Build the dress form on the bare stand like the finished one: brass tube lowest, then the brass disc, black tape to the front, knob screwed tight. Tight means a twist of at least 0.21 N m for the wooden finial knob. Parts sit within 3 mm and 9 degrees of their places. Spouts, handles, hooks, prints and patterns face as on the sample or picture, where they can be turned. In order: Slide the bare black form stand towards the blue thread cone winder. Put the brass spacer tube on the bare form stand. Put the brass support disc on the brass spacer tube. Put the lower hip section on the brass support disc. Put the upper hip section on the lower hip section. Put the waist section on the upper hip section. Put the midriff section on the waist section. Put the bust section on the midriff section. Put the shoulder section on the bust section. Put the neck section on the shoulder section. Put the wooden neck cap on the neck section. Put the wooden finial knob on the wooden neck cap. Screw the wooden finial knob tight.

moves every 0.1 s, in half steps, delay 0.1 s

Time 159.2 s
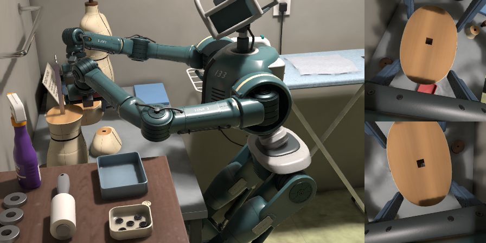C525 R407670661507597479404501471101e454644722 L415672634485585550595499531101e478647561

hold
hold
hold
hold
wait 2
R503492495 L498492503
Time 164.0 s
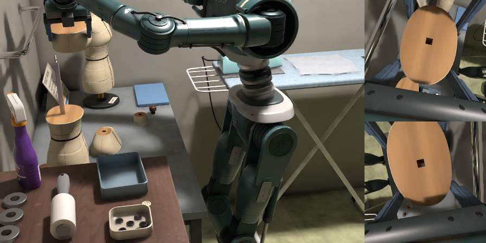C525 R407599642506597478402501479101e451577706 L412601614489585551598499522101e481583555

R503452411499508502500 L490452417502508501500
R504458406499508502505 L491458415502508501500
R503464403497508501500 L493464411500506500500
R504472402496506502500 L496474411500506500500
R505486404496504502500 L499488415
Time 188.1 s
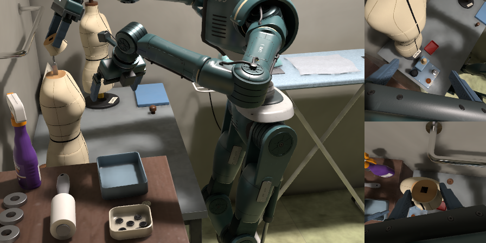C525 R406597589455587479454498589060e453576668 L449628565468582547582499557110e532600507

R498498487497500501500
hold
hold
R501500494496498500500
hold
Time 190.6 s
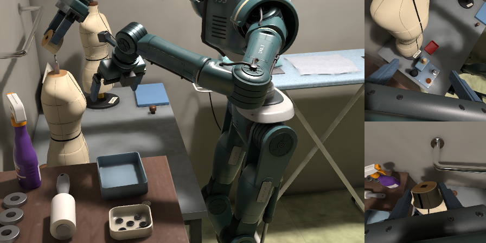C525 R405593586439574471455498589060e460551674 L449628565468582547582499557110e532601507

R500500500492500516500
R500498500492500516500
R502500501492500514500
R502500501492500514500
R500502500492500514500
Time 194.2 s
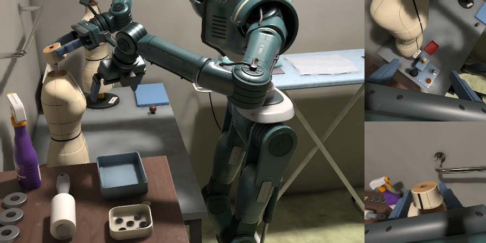C525 R406601587416529455453501588060e456555680 L449628565468582547582499557110e532601507

hold
hold
R506504501
hold
R506504501499500497508
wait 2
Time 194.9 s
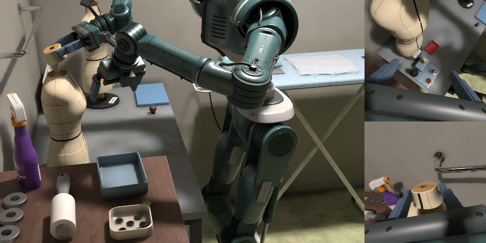C525 R406602587415528455453501588060e456556680 L449628565468582547582499557110e532601507

hold
hold
hold
R500504496
R497508493
R498514496
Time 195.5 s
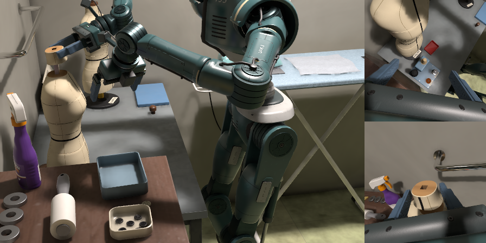C525 R407603586416529455453502588060e456556680 L449628565468582547582499557110e532601507

R498516499
R500518500
R500518500
R503522499
R501520498
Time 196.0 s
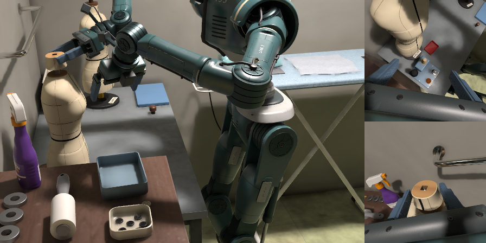C525 R406607586416529455453501588060e455559679 L449628565468582547582499557110e532601507

R501520498e499506494
R501518498
R501514498
R501512498501498498515
R501508498
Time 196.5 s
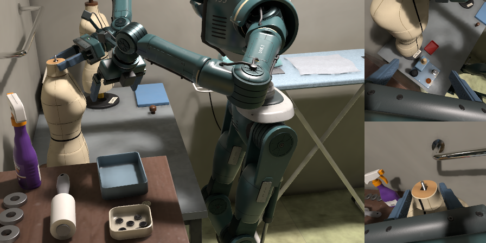C525 R406612586416529455453501588061e454561678 L449628565468582547582499557110e532601507

R500502500500500500500
hold
hold
hold
R512494507
R527486517
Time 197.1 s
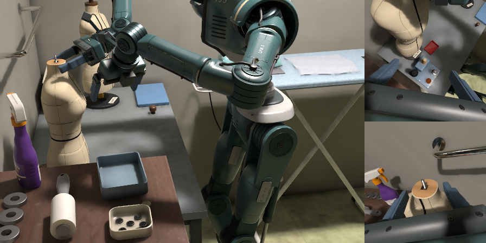C525 R407612586416529454452501588075e454562678 L449628565468582547582499557110e532601507

R544474524e509470520
R556466532501500498500e513460525
R549472542504502493500e515460533
R540484550509506485500
R533498560515508476500
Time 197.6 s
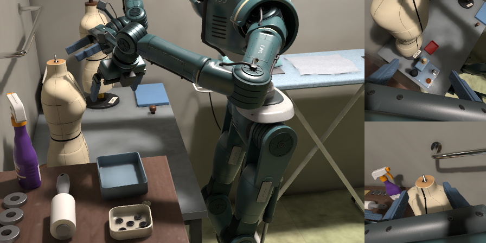C525 R418606594416532455453502588075e457554685 L449628565468582547582499557110e532601507

R532508569516508470500
R529514572517508468500e517472553
R528516569517508468500e517476548
R526518565515508467500e514484546
R522518560513508471500e512492542
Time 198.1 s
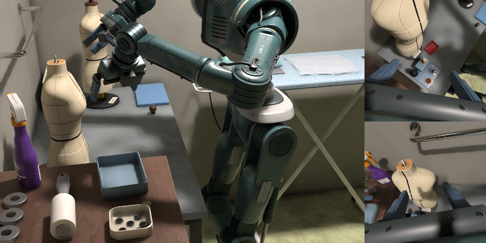C525 R427608612426559468460500592075e461546699 L449628565468582547582499557110e532601507

R514514546511508479500
R510508530507506485500
R506504513
R502502504501500498500
hold
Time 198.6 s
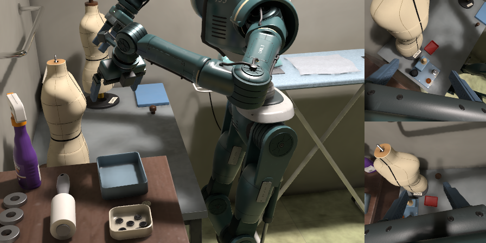C525 R431611623436573477465500594075e463545706 L449628565468582547582499557110e532601507

R498500499
hold
hold
Re493510503
Re480534509
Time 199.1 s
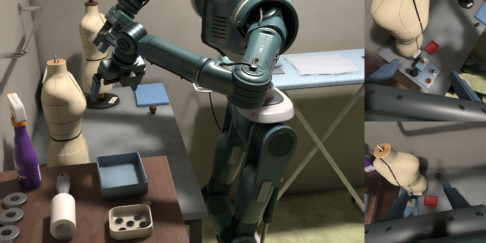C525 R431611623436574477465500594075e463545706 L449628565468582547582499557110e532601507

Re473552514
Re472558511
R498498499e473560509
Re477560507
Re480558506
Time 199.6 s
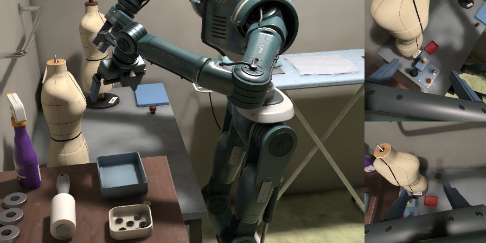C525 R431611623437574477465500594075e456558709 L449628565468582547582499557110e532601507

hold
Re496514500
hold
R500500500
hold
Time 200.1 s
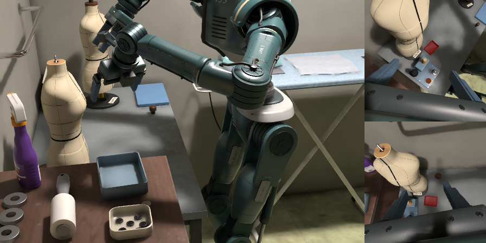C525 R431611623436574477466500594075e454566710 L449628565468582547582499557110e532601507

hold
B498503509
B495509524
B491516541
B488521554
B487524560
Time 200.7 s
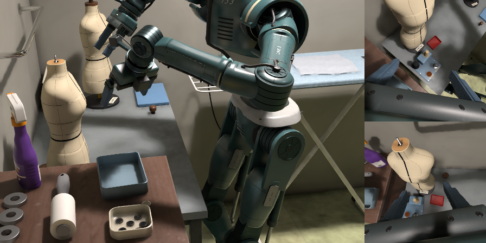C525 R436611608439574471457500590075e452566700 L460628552464582544577499564110e544601503

B487523559
B489520552
B492515540
B495509523
hold
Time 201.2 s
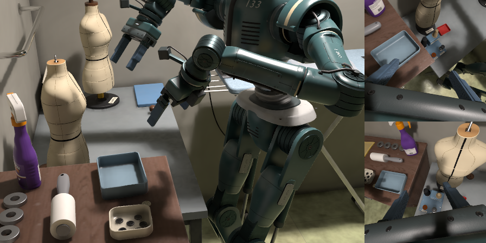C525 R454611577445574460441499580075e451566669 L488628527456582537563499578110e582601495

hold
hold
hold
hold
hold
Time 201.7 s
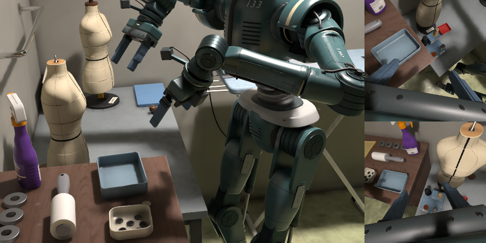C525 R454611577446574460440500580075e452566667 L488628527456582536563499578110e584601495

hold
R492510509500498500500
R484520518500496500500
R469538535501492498500
R456552548501490498500
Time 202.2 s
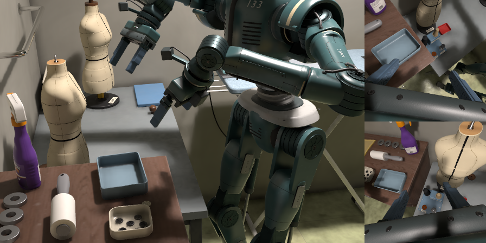C525 R452614580447574459438500579075e451568670 L488628527456582536563499578110e584601495

R449562556501488498500
R445564558501488498500e509536588
R444566557502488497500
R443566554504488498500
R442566551504488498500
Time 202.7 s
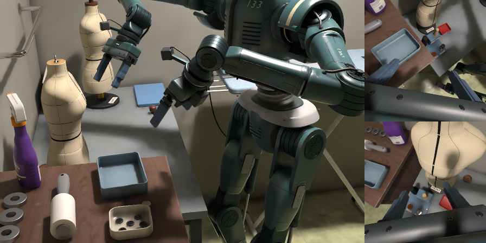C525 R437632596454576454430500571075e452579693 L488628527456582536563499578110e584601495

R440566548504486498500
R438568547504486498500
R436568543504486498500e512518526
R435570540504486498500e506510513 Le500498500
R434570535504488498500
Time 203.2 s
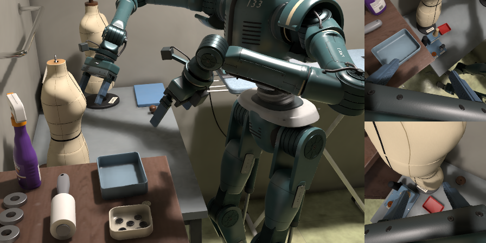C525 R420651609462579452421499561075e457587705 L488628527456582536563499578110e584601495

R433570532504492498500
R434572527504494498500
R437576527501500498500
R438578525499504502500
R439582523498510503500
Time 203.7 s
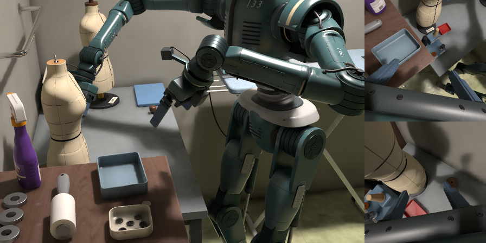C525 R402672618466581452418500557075e455592702 L488628527456582536563499578110e584601495

R440584522496514502500e488540458
R442584521495518504500e491542454
R442584521496522507500e496554453
R446584519494524506500
R453578516494524506500
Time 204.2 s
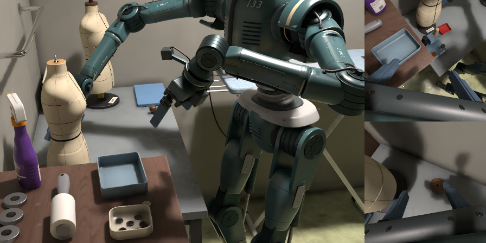C525 R386695624456578455428499569075e453605691 L488628527456582536563499578110e584601495

R465558511497520505500
R478536505498514503500
R489516503
R496506500499502502500
R498500499
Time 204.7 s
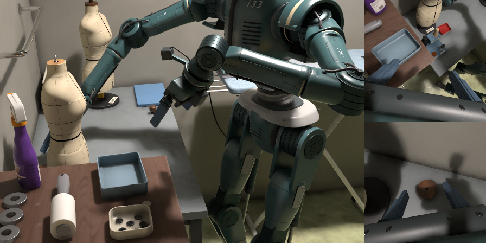C525 R379706626448575459437499578075e455617682 L488628527456582536563499578110e584601495

hold
hold
R497504498
R495510497
R496514495
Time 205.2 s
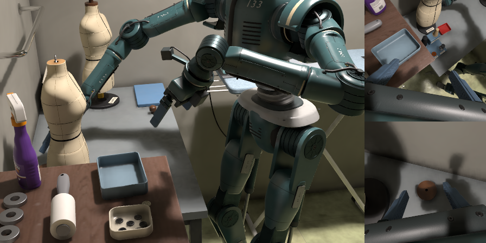C525 R378707626447575459437499578075e455618681 L488628527456582536563499578110e584601495

R495512497
R494514494
R493518493498500499500
R493518496
R497516498
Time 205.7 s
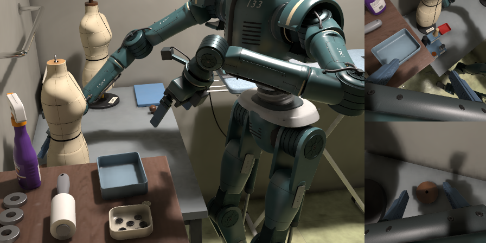C525 R377711624448575458437500578075e458625677 L488628527456582536563499578110e584601495

R495512497
R495514497
R495512497
R497512498
R497510498
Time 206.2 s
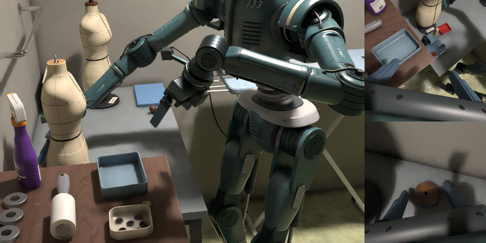C525 R376715624448575458437500578075e461631671 L488628527456582536563499578110e584601495

R498510496
hold
hold
R499500502
R499500502500500500460
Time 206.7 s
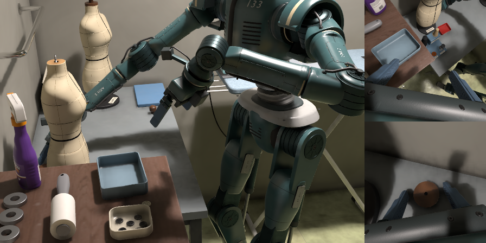C525 R376717623448575458437500578075e463633665 L488628527456582536563499578110e584601495

R499500502500500500460
R500500500500500500460
R500500500500500500460
R500500500500500500460
R500500500500500500490
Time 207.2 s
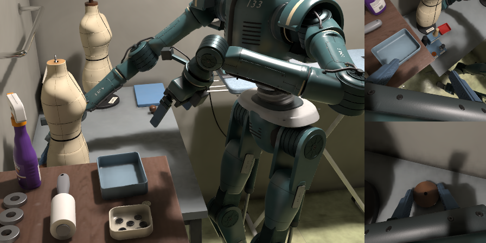C525 R376717623448575458437500578052e463633665 L488628527456582536563499578110e584601495

R500500500500500500490
R500500500500500500490
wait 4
R498490499
R498480499
R500470500
R504460498500498500500
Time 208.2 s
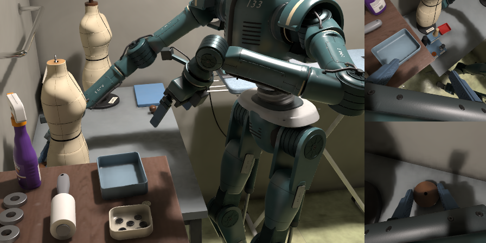C525 R375714623448575459437500578051e461631669 L488628527456582536563499578110e584601495

R511440497500494500500
R517422499500492500500
R523410500499490497500
R524402499499488497500
R523398498500488500500e495426558
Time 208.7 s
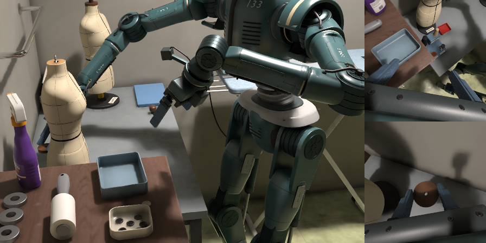C525 R379694623451575455432499573051e454612685 L488628527456582536563499578110e584601495

R524396496500488500500e501430552
R522394495498488499500
R522396495498488499500
R522396495500488500500
R520396494500486500500
